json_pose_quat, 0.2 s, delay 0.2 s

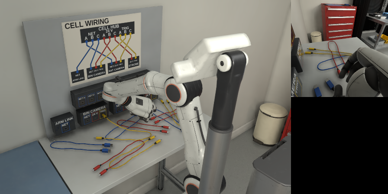R 606 -138 42, 40 -31 -86, -61 -79 0, 8, tips 24 46 154, 25 88 156, 9 61 105, -14 57 94, -30 55 85. Base. Camera -317 573 772, 69 -55 -47, -62 -79 1
{"arm": {"position": [0.606, -0.138, 0.042], "rotation": [0.085, 0.914, -0.310, 0.248], "gripper": 0.008, "thumb": [0.024, 0.046, 0.154], "index": [0.025, 0.088, 0.156], "middle": [0.009, 0.061, 0.105], "ring": [-0.014, 0.057, 0.094], "little": [-0.030, 0.055, 0.085]}, "base": [0.000, 0.000, 0.000]}

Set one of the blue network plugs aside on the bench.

{"arm": {"position": [0.607, -0.142, 0.034], "rotation": [0.088, 0.912, -0.314, 0.249], "thumb": [0.023, 0.045, 0.154], "index": [0.025, 0.089, 0.157], "middle": [0.009, 0.062, 0.105], "little": [-0.030, 0.055, 0.084]}}
